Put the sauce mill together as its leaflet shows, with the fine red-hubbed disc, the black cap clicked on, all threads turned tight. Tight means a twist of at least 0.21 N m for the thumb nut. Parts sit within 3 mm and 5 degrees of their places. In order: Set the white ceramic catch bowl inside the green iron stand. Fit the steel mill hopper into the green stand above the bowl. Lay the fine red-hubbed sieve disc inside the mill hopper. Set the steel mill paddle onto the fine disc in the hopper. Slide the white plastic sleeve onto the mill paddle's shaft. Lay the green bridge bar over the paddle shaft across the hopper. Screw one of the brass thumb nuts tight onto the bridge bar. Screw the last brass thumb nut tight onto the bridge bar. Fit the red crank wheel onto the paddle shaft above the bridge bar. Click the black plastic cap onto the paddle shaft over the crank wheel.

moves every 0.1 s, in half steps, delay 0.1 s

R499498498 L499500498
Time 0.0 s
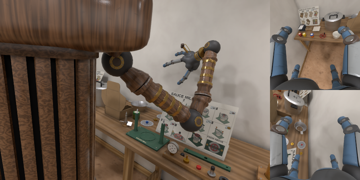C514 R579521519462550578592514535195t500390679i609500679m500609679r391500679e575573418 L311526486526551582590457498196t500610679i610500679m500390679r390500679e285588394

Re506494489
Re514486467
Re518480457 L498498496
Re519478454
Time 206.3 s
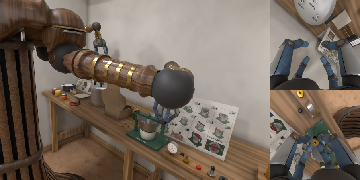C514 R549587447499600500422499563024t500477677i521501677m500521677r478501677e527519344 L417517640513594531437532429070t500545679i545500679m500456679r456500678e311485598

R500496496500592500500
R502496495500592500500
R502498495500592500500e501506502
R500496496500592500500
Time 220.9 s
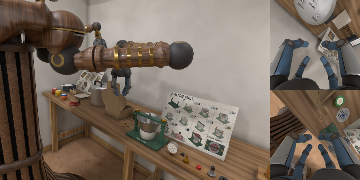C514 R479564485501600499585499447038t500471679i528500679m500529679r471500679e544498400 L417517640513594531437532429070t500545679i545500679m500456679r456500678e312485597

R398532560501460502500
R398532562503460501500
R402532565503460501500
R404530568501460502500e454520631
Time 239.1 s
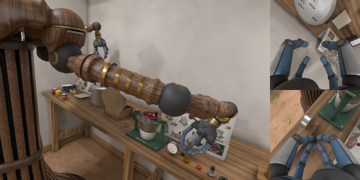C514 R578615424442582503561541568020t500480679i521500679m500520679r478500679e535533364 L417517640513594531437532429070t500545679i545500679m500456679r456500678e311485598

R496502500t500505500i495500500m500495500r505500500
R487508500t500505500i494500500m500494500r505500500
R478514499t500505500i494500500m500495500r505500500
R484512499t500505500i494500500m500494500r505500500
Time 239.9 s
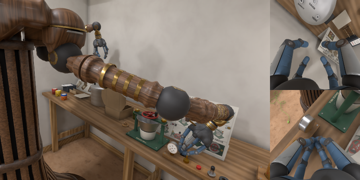C514 R575619424442582503561541568001t500489681i512500681m501510680r488499680e534535362 L417516640513594531437532429070t500545679i545500679m500456679r456500678e311485598

Rt500508496i489501494m499492496r507501496
Rt500508496i489500494r506502496
Rm498493496
Rt500507496r506502497
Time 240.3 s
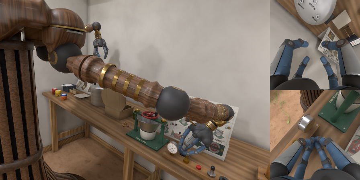C514 R575619425442582503561541568000t500489681i512499681m501509680r489499679e534535363 L417517640513594531437532429070t500545679i545500679m500456679r456500678e311485598

Rr505503497
R499508503i490500495
R502510510
R506508517500500500500t500507496m498494496e514500531
R508508523t500506496i491500495m497495497r504504498
R510508526
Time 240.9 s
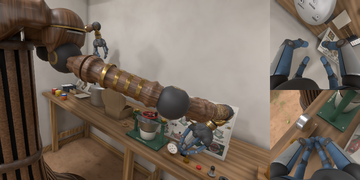C514 R576619427442581503561541568000t500489681i512498681m501508679r489498679e535535366 L417517640513594531437532429070t500545679i545500679m500456679r456500678e311485598

R511508528i491499495m497495497
R510506526r503505498
R506506519t500506497i492500495
R504506514m498495497
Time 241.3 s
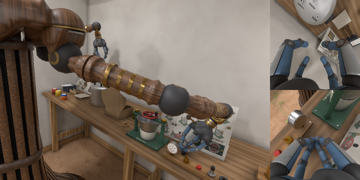C514 R579620432442581503561541568001t500488680i512498681m500509679r489498678e537535372 L417517640513594531437532429070t500545679i545500679m500456679r456500678e311485598

R501506506t500505497
Rm499495497r502505499
R497506499
Rr502505499
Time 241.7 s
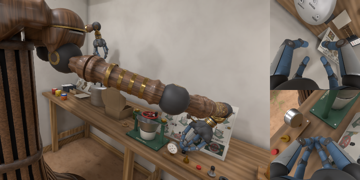C514 R580620434442581503561541568001t500488680i512499681m500509679r489499678e538535374 L417517640513594531437532429070t500545679i545500679m500456679r456500678e311485598

Rt500504497m499495497
Rr501506499
hold
R502500499i493500496
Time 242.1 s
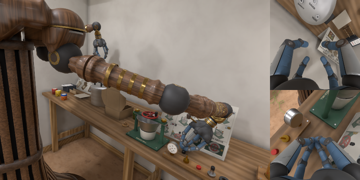C514 R580620434442581503561541568002t500488679i512499680m500510679r489499678e538535374 L417517640513594531437532429070t500545679i545500679m500456679r456500678e311485598

R508490498m500496497
R513480499502496499500r501505499
R513470499505492496500i493500496
R508464498511482486500t500498500i498500499m500501500r496503501e499470478
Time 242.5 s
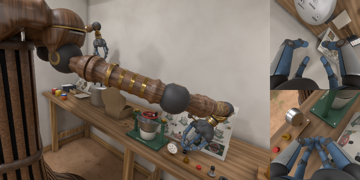C514 R581618434442581503560541569002t500489679i512499680m500511679r487501678e538534375 L417517640513594531437532429070t500545679i545500679m500456679r456500678e311485598

R503460497516474477500t500496500i503500499m500504500r494503501
R496456495519466474500t500488500i510500499m500511500r489503501
R492454497518462472500t500484500i515500499m500515500r486501500
R488456497516462473500t500484500i517500500m500517500r486500500
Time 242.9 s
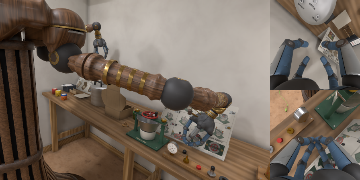C514 R583610434455589502550524583011t500484679i514499679m500514679r481504679e537527366 L417516640513594531437532429070t500545679i545500679m500456679r456500678e311485598

R484460499514462474500t500491500i511500500m500511500r491499500e485470452
R482480499512464477500t500497500r496498500e484480459
R483504497509468481500i501500500m500501500r500498500e487496471
R488526497508466479500t500501500r501498500
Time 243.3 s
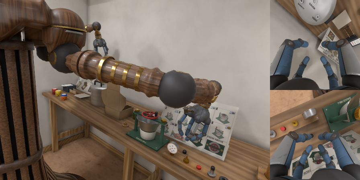C514 R581602434474596501527507596041t500469679i529499679m500530678r469504679e532521354 L417516640513594531437532429070t500545679i545500679m500456679r456500678e311485598

R491536500506462475500m500499500r502498500
R493538499504462474500t500502500i499500500
R495536498503466477500
R496530500501476484500m500499500e493506490
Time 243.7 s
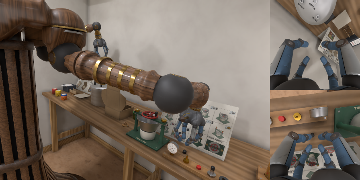C514 R579610434491600500499500600039t500470679i529499679m500529679r470501679e529524347 L417517640513594531437532429070t500545679i545500679m500456679r456500678e311485598

R497522499501488493500r501500500
R499512498501496497500
R499506498t500501500i499501500r501499500
R497502499r501499500
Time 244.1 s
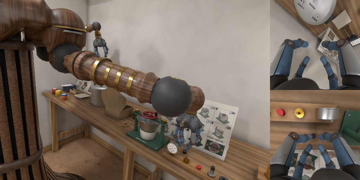C514 R579615434499600500487500599037t500471679i529499679m500528678r471501679e527525345 L417517640513594531437532429070t500545679i545500679m500456679r456500678e311485598

hold
hold
R500504496
R503510492
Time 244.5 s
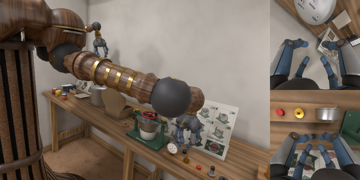C514 R579616434499600500487500599036t500472679i528500679m500528678r472500679e527525345 L417517640513594531437532429070t500545679i545500679m500456679r456500678e311485598

R503520492499500498500
R501528493
R498530496
R499526498502500499500
